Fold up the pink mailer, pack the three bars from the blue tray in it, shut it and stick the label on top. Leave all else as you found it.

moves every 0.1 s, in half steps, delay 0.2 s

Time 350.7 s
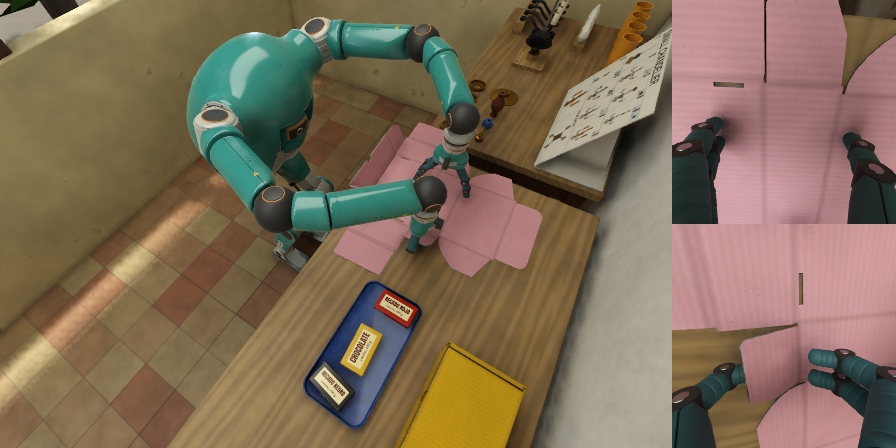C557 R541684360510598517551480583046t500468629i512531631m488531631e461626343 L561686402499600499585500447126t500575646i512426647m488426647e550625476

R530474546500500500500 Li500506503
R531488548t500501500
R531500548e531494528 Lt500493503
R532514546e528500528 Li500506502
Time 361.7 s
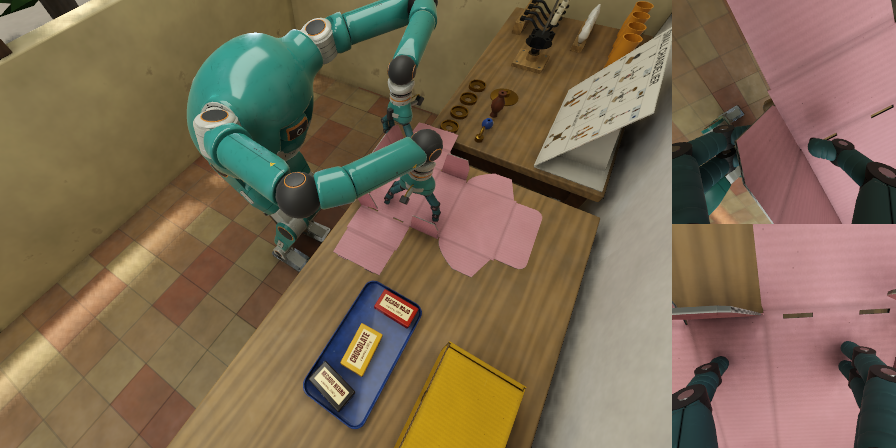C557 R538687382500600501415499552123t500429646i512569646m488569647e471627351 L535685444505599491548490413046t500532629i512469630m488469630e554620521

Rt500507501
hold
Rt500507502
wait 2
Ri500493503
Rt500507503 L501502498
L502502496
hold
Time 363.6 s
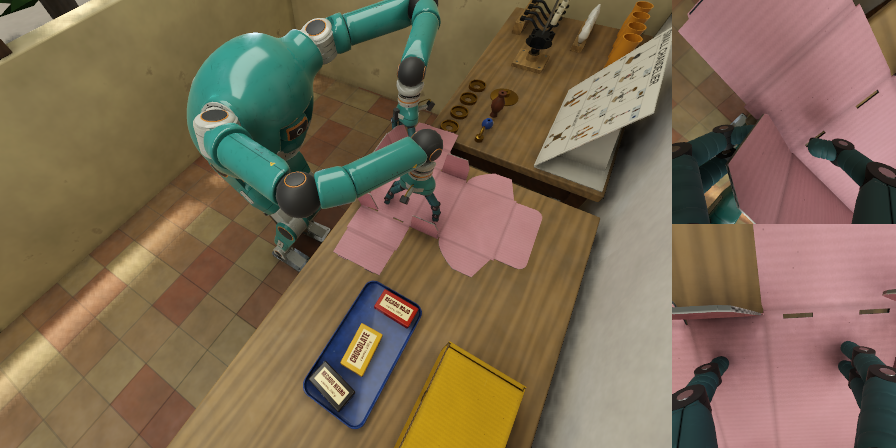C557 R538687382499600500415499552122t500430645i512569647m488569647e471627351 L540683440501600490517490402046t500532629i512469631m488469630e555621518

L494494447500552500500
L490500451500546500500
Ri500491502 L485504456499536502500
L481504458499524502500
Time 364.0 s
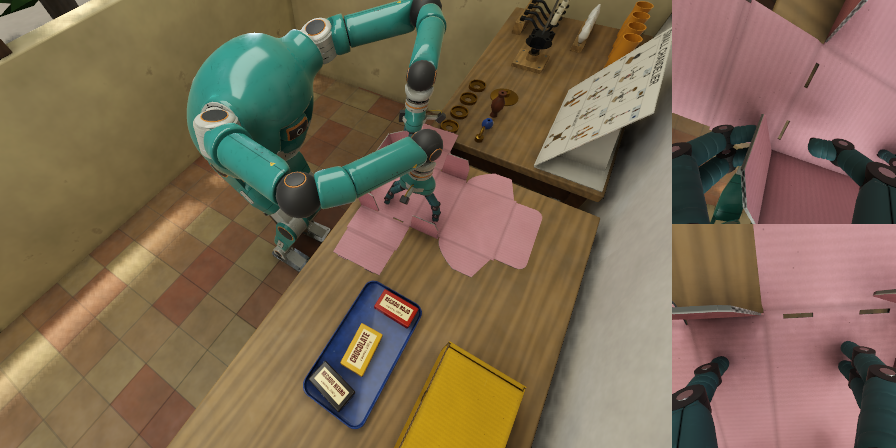C557 R538687382499600500415499552122t500430645i512569647m488569646e471627351 L540680429497600491476490403046t500532629i512469631m488469630e556621507

L479506459
L477506463498498499500m500502500
Rm500497502 L475510471498492499500
L471512478500490500500m500503500
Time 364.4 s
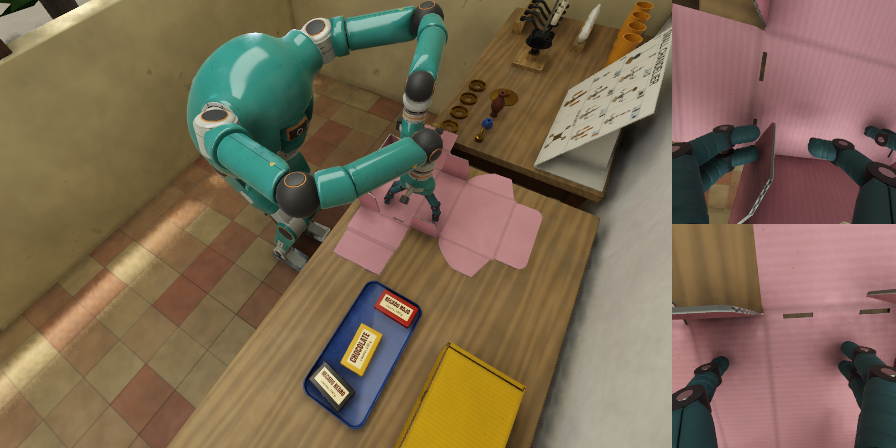C557 R538687382500600501415499552122t500430645i512569646m488569646e471627351 L536681420495599491462490408046t500532629i512469630m488467631e555623498

Ri500491503 L473512483500492500500
L479504493
L499474515500504500500
R497524501 L522438535497512501500e501466546
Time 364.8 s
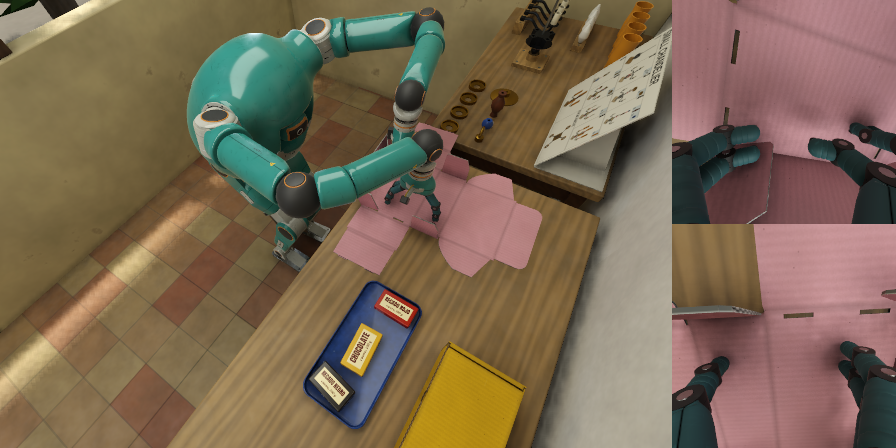C557 R538687382500600501415499552121t500430646i512569647m488569647e471627351 L530683416496599490468490406045t500532629i512469630m488469631e555623493

L544418546494522503500e502466569
Rm500497501 L558418549493528505500e501476575
L568442564494522506500m500499500e499488583
Rt500507502i500493502m500497500 L575470581498514504500e496498588
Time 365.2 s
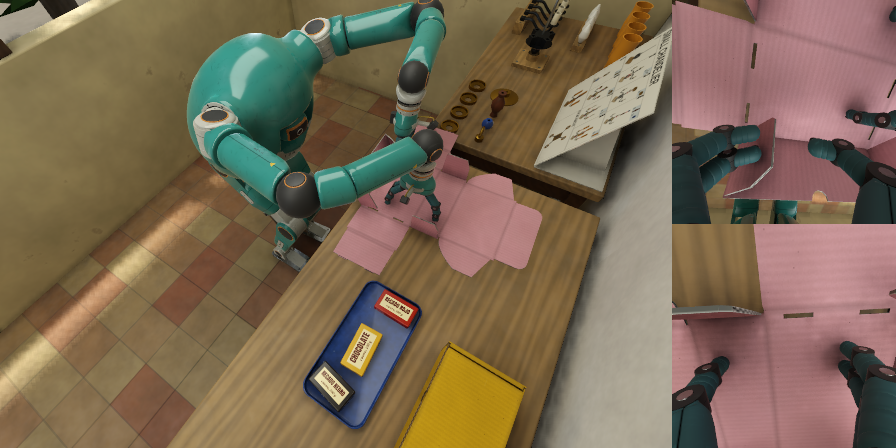C557 R538687382499600501415499552121t500430646i512568647m488569647e471627351 L535669423494599487457486411045t500532629i512469630m488470631e555617506

L575492592e491504593
L570508594499502502500e485508596
L556534598487500507500e474518617
L540558596476500515500e461526629
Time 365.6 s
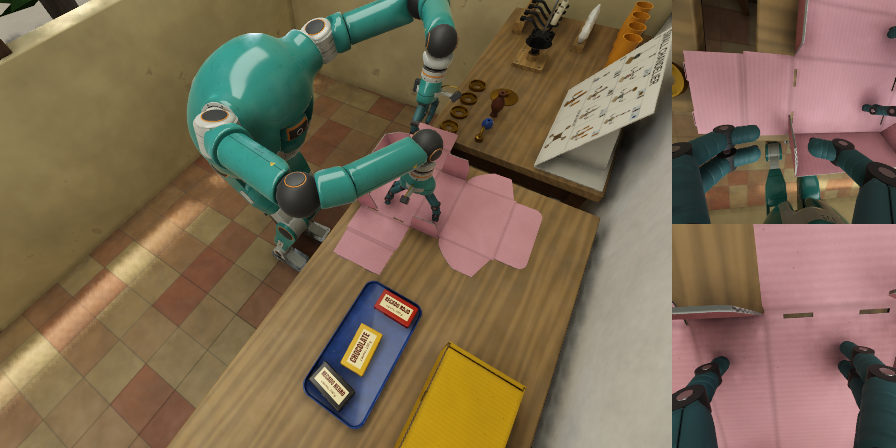C557 R538687382499600501415499552121t500430646i512568647m488568647e471627351 L551663442491599486449483416045t500532629i512469630m488469631e553617527

L527574594469500520500e447518626
Rm500498501 L518582580469500520500
L510586549480500512500
L504584522490500506500
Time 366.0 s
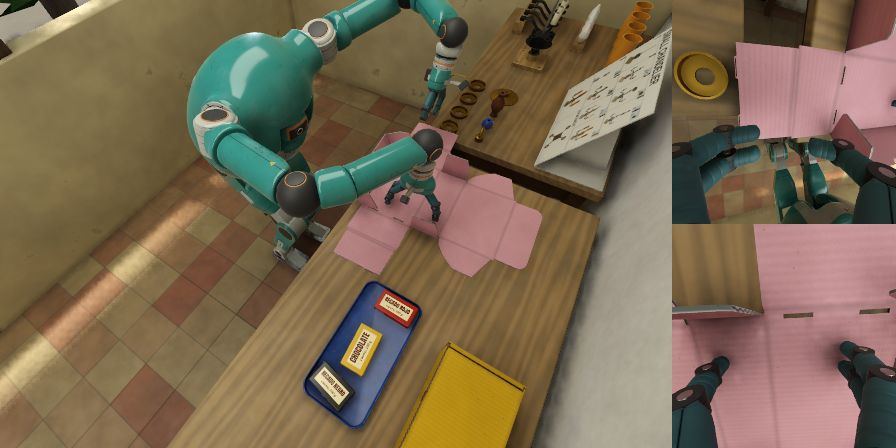C557 R538687382499600500415499552121t500430646i512568647m488568647e471627351 L558676462480593468452462421046t500532629i512469630m488469631e542621553

Rt500506502i500494502 L502552505
Rm500499501 L502518501
hold
hold
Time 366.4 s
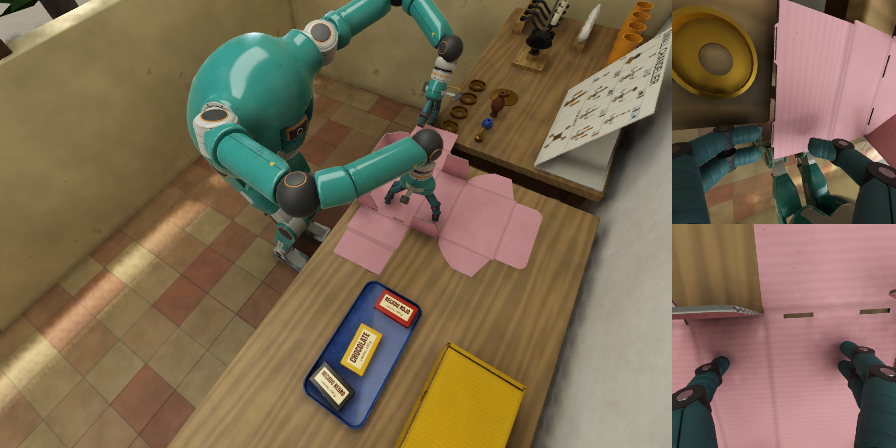C557 R538687382499600500415499552121t500430646i512569647m488568647e471627351 L559689466476589461454454424046t500532629i512469630m488469631e541624555

Rm500499500
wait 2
L499506493t500494500i500505500m500505500
Rt500505501i500494502 L498510487
L492510485t500495500i500505500m500505500
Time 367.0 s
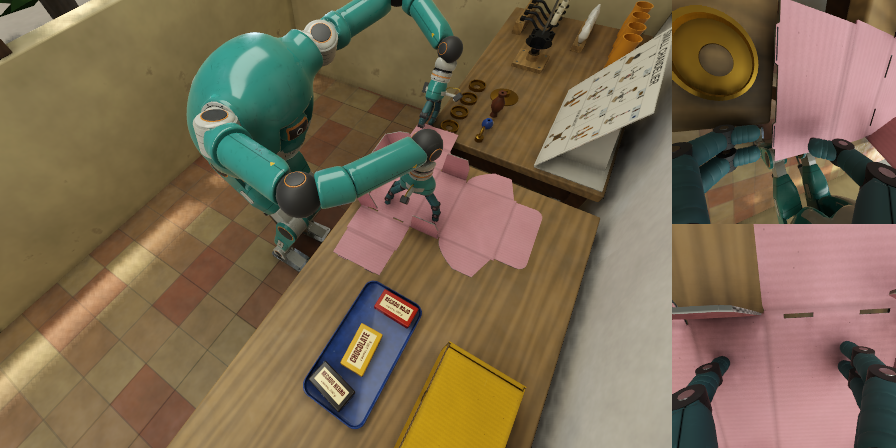C557 R538687382499600500415499552121t500430646i512569647m488568647e471627351 L559689466476589461454454424045t500532629i512470630m488469631e541624555

L492506482497500501500t500497500i500505500m500505500
L491500479494500503500t500498500i500505500m500505500
L491494479491500504500t500498500i500505500m500505500
Ri500495502m500500501 L493478487487500507500t500497500i500505500m500505500
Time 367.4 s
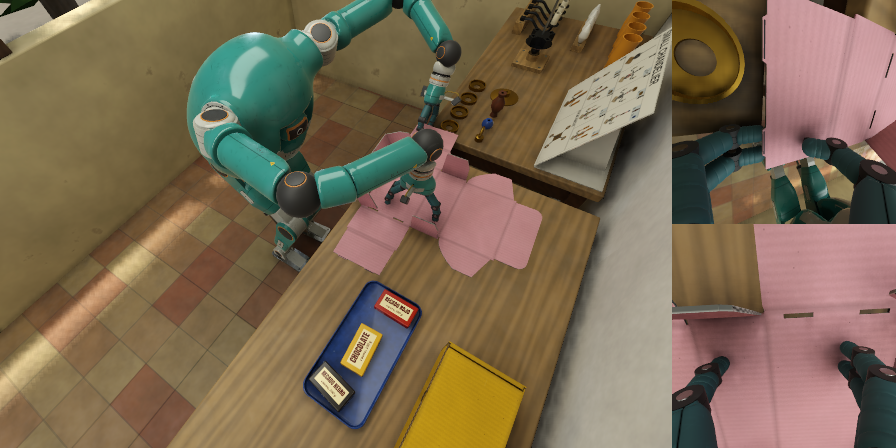C557 R538687382499600500415499552121t500430645i512569647m488568647e471627351 L557691463476588460454453424032t500525630i512476630m488476631e542625553

L498460495486500509500t500497500i500505500m500505500
L501456498489500508500t500496500i500505500m500505500
R497524501 L502458496492500507500t500496500i500505500m500505500
Rt500504502m500500499 L500460496t500496500i500505500m500505500
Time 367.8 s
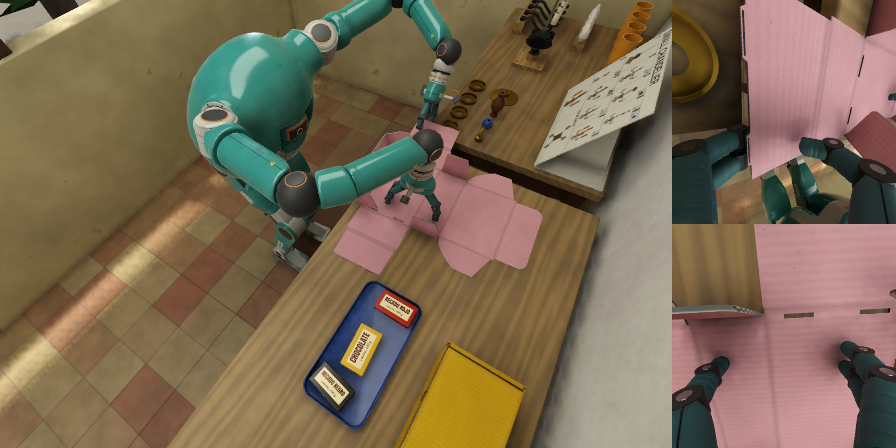C557 R538687382499600501415499552121t500431645i512569647m488569647e471627351 L556684460471583452457444429024t500522630i512482631m488482631e541624555

L499464493t500496500i500505500m500500499
L497466489501500498500t500496500i500500499m500499500
Rt500504501 L495470488504500497500t500496500i500499500
L494474486506500497500t500496499
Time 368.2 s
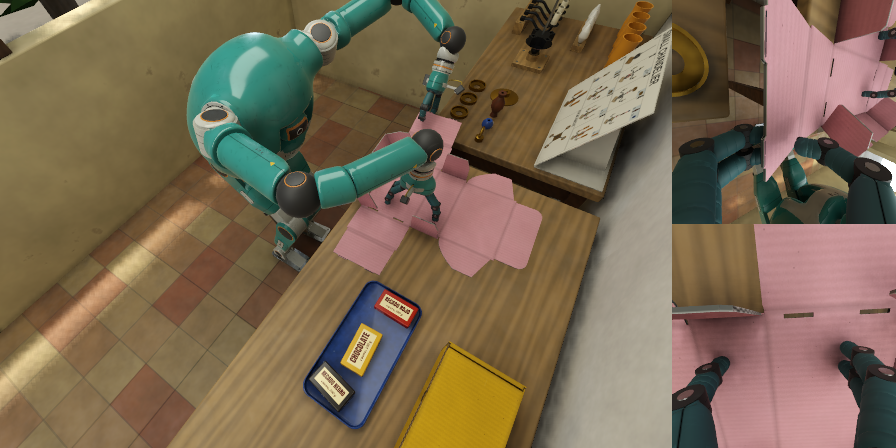C557 R538687382499600500415499552121t500431646i512569647m488569646e471627351 L555676459470581450458442430015t500518630i512486631m488485631e540622555

Ri500495501 L494480486506500497500t500496500
L495486488506500497500t500496500
Rt500503501 L492488485506500497500t500496500
L484478466507502495500t500497500e517490468
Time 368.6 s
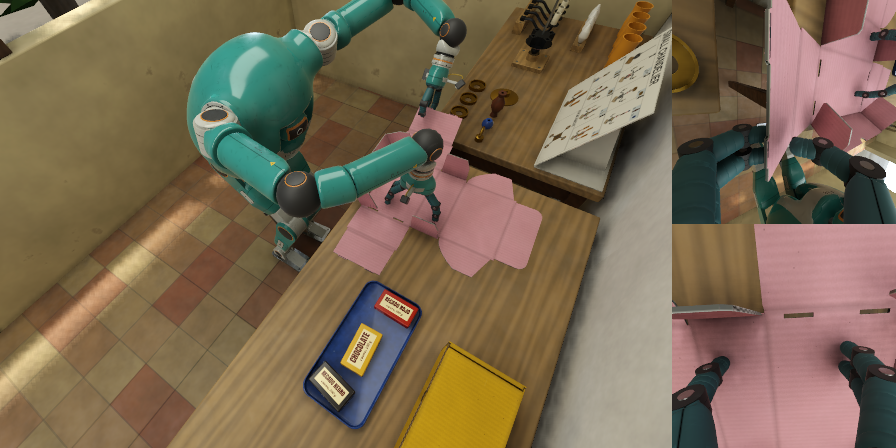C557 R538687382499600500415499552121t500431646i512569647m488569646e471627351 L554670457472584453457446428012t500513630i512484631m488484631e542622553

Rm500500501 L473464449511502492500t500497500
Ri500495502 L468454442516500491500t500497500
Rt500503501 L467450439519500490500t500497500
L464460436520500488500t500502499i500501499m500501499
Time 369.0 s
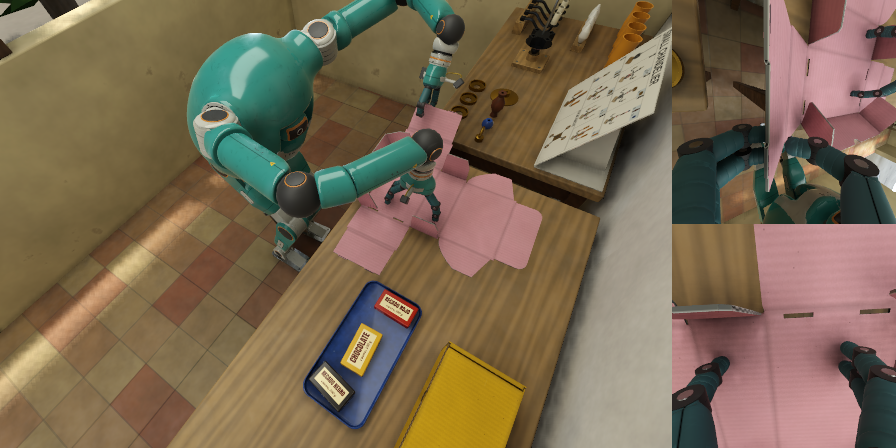C557 R538687382500600500415499552121t500430646i512569646m488569646e471627351 L549664449476588460454453425008t500509630i512484631m488484631e547619543

L462470432521500486500t500500498i500503498m500503498
Rt500502501 L461480429523500487500t500497497i500506497m500505498
L464486436520500488500t500493496i500508496m500507497
L489496478
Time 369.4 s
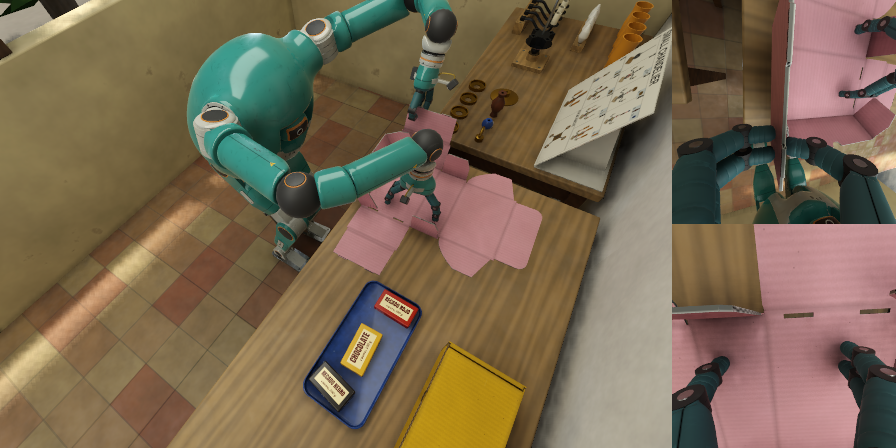C557 R538687382500600501415499552121t500430646i512569647m488569647e471627351 L541656436485595475450470419006t500508628i512485631m488485630e553615521

Rt500502500i500496502 L518504526497500501500i500507497m500505498e496498534
L533506549491500504500t500494496m500505498
Rt500501500 L531508548493500505500
L519506528495500504500
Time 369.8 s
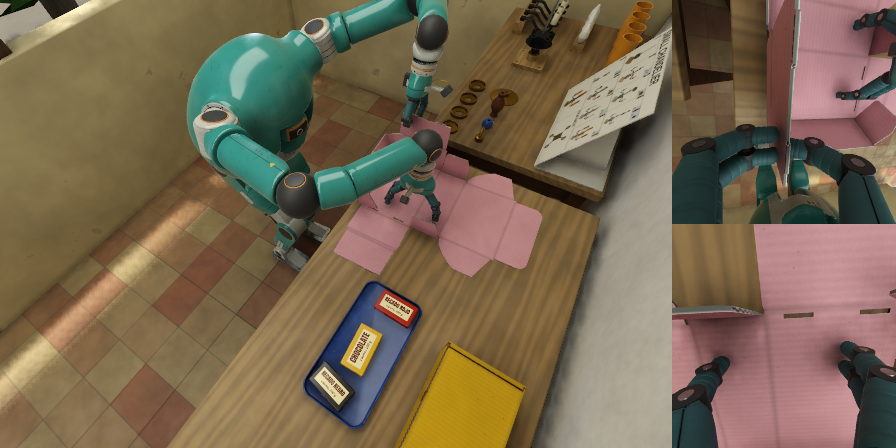C557 R538687382499600501415499552121t500430646i512569647m488569647e471627351 L540655434488597479449476417000t500505627i512488629m488488629e553614522

L507502508m500505498
Rt500501501
Rm500501499
L502500501t500496498i500505498m500504498
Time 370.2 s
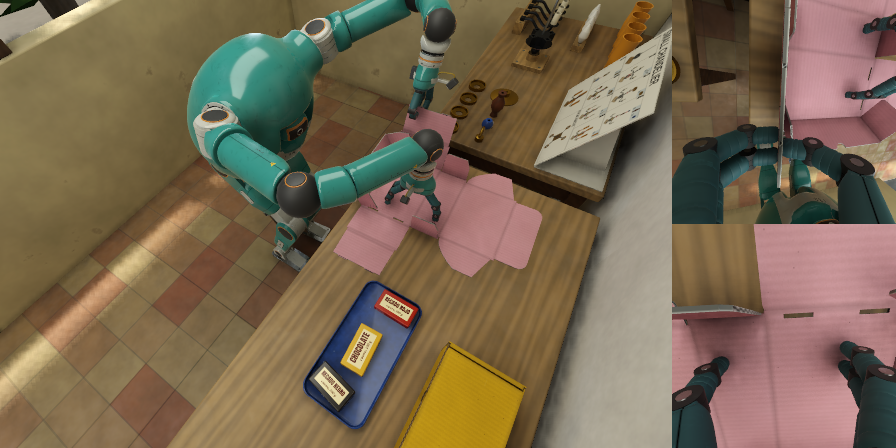C557 R538687382499600501415499552121t500430645i512568647m488569647e471627351 L543656439486596476450472418000t500504627i512489629m488489629e552615527

L510506512t500499499i500502499m500501499
L517502518503500499500t500501500i500499500m500499500
Ri500497501 L524468493510500494500t500502500i500498500m500498500
Rm500500501 L532436456519500490500t500503500i500497500m500497500
L548460431523500492500t500504501i500496500m500496500
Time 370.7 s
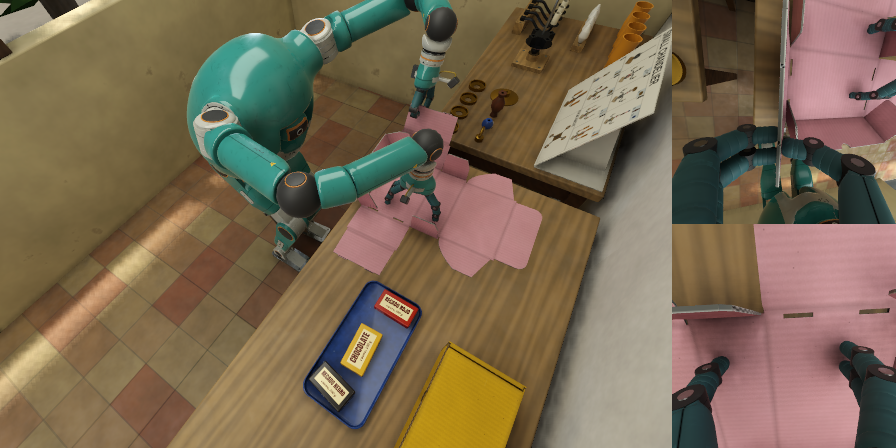C557 R538687382499600500415499552122t500430646i512568647m488570646e471627351 L546656442486597478450474417001t500506628i512488630m488487629e552614526

L566506419522500496500t500516501i500488500m500488500e503490375
Rm500499500 L577532419522502498500t500517502m500488501e496500371
L578538422520502497500i500493500m500493501
L571550431518500500500t500507501
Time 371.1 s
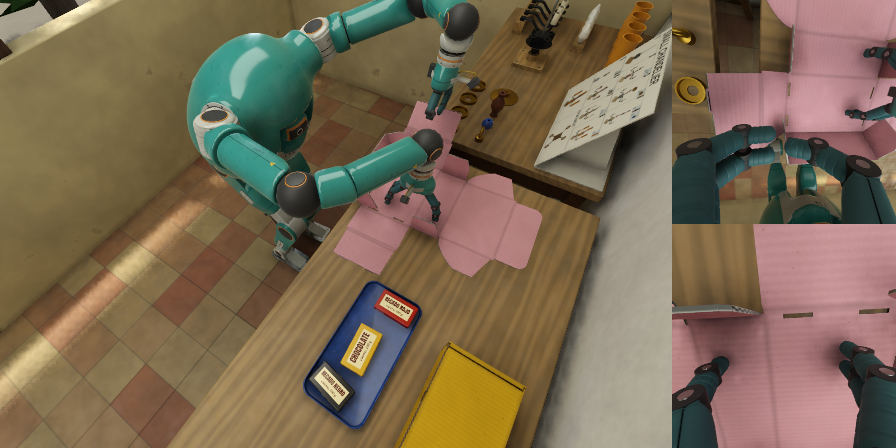C557 R538687382499600500415499552122t500430646i512568647m488570647e471627351 L557650427490599494449490415019t500516629i512480630m488480630e553611499

Rt500501500i500498501m500499500 L562558443514500503500t500503500
L552570458512500507500
L545584472510500507500
L534592482507500508500
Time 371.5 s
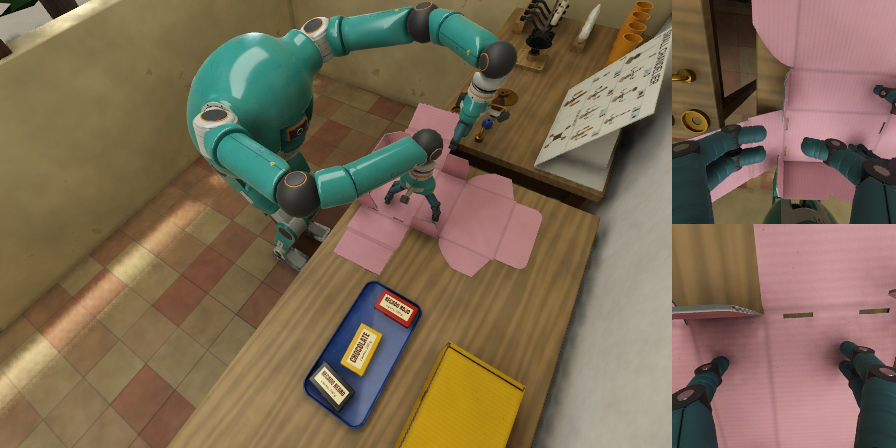C557 R538687382499600500415499552122t500430645i512569647m488570646e471627351 L571661414487599506448499414034t500526629i512475630m488475630e548618475

Rm500499500 L519588490
L509568496502500501500
Rm500498500 L504532500
Ri500498501
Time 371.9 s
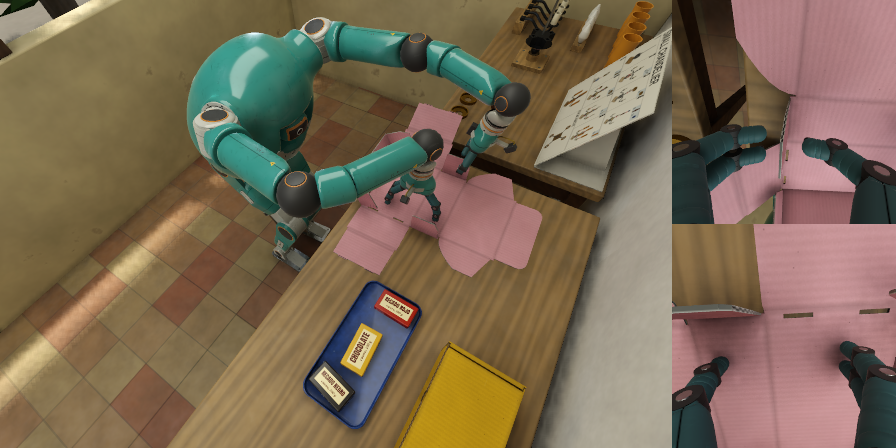C557 R538687382499600500415499552122t500430645i512569647m488569646e471627351 L576679411482598511448500414034t500526629i512475630m488475630e545628466

hold
hold
Rm500500501
Rt500500501i500499501
